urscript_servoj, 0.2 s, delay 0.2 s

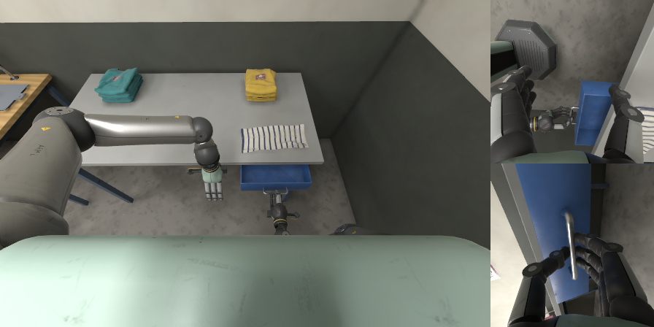R joints 20 14 -127 45 77 -43 -105, 436 -160 714, 95 -2 -31, -31 0 -95, 3, tips 0 -11 144, 23 10 147, 0 10 147, -23 10 146. L joints 72 30 -103 104 -72 -20 -18, 426 122 885, -1 0 -100, 100 0 -1, 122, tips 0 70 145, 23 -69 147, 0 -69 147, -23 -69 147. Torso joints 875. Base. Head 0 60. Camera 122 0 1584, 49 0 -87, 0 -100 0
servoj([0.3462, 0.2388, -2.2125, 0.7930, 1.3505, -0.7566, -1.8253]) # right
rq_move(248) # right
set_thumb([0.000, -0.011, 0.144]) # right
set_index([0.023, 0.010, 0.147]) # right
set_middle([0.000, 0.010, 0.147]) # right
set_ring([-0.023, 0.010, 0.146]) # right
servoj([1.2580, 0.5262, -1.7991, 1.8100, -1.2557, -0.3488, -0.3073]) # left
rq_move(9) # left
set_thumb([0.000, 0.070, 0.145]) # left
set_index([0.023, -0.069, 0.147]) # left
set_middle([0.000, -0.069, 0.147]) # left
set_ring([-0.023, -0.069, 0.147]) # left
set_torso([0.875])
set_base([0.000, 0.000, 0.0000])
set_head([0.0008, 1.0499])

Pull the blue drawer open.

servoj([0.3302, 0.2390, -2.2207, 0.8047, 1.3867, -0.7569, -1.8545]) # right
rq_move(255) # right
set_thumb([0.000, 0.011, 0.132]) # right
set_index([0.023, -0.004, 0.141]) # right
set_middle([0.000, -0.004, 0.141]) # right
set_ring([-0.023, -0.001, 0.141]) # right
servoj([1.2577, 0.5271, -1.7993, 1.8113, -1.2553, -0.3497, -0.3070]) # left
rq_move(8) # left
set_thumb([0.000, 0.071, 0.145]) # left
set_base([0.000, 0.000, 0.0001])
set_head([0.0017, 1.0473])
